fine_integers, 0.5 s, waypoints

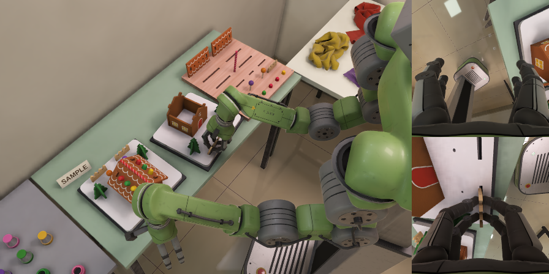R 470 -66 40, 19 6 -98, -97 16 -18, 1, tips 18 -8 146, 18 9 146, -18 9 146, -18 -8 146. L 460 337 135, 0 0 -100, 74 -67 0, 126, tips 18 74 147, 18 -74 147, -18 -74 147, -18 74 147. Base. Camera 236 586 1100, 21 -52 -83, -92 -38 0
46961,-6590,4045,-19246,22467,-1142,50,1811,-777,14599,1842,873,14591,-1843,876,14578,-1842,-774,14639,46025,33735,13523,28703,12702,-39,12610,1842,7400,14657,1842,-7407,14654,-1842,-7408,14654,-1842,7408,14653,0,0,0

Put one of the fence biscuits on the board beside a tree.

46572,-6978,3812,-19453,22650,-618,0,1812,445,14036,1842,-920,13755,-1842,-927,13732,-1842,1109,13713,46005,33666,13556,28709,12706,-31,12610,1842,7400,14657,1842,-7409,14653,-1842,-7409,14653,-1842,7408,14653,-34,-65,-2
